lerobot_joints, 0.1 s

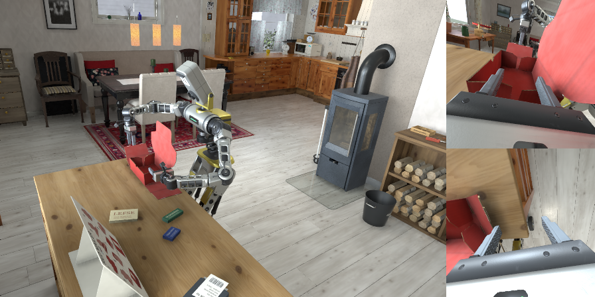R joints 64 67 -60 106 -89 91 37, 416 -297 923, 0 20 -98, 0 -98 -20, 84. L joints 27 50 -43 94 -36 61 -95, 410 104 917, 0 -100 -4, -100 0 -1, 68. Torso joints 387. Base. Camera 1054 1671 1795, -53 -75 -40, -83 55 6
{"right_j1.pos": 63.7, "right_j2.pos": 67.1, "right_j3.pos": -60.1, "right_j4.pos": 106.1, "right_j5.pos": -88.9, "right_j6.pos": 90.8, "right_j7.pos": 36.7, "right_grip.pos": 77, "left_j1.pos": 27.1, "left_j2.pos": 49.6, "left_j3.pos": -43.4, "left_j4.pos": 93.6, "left_j5.pos": -35.5, "left_j6.pos": 60.5, "left_j7.pos": -95.4, "left_grip.pos": 61, "t1.pos": 386.7, "forward.pos": 0.0, "left.pos": 0.0, "turn_left.pos": 0.0}

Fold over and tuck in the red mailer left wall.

{"right_j1.pos": 66.6, "right_j2.pos": 65.5, "right_j3.pos": -60.5, "right_j4.pos": 106.2, "right_j5.pos": -81.5, "right_j6.pos": 88.3, "right_j7.pos": 38.9, "right_grip.pos": 77, "left_j1.pos": 26.9, "left_j2.pos": 49.8, "left_j3.pos": -43.8, "left_j4.pos": 93.2, "left_j5.pos": -36.1, "left_j6.pos": 60.7, "left_j7.pos": -95.5, "left_grip.pos": 63, "t1.pos": 384.4, "forward.pos": 0.0, "left.pos": 0.0, "turn_left.pos": 0.0}
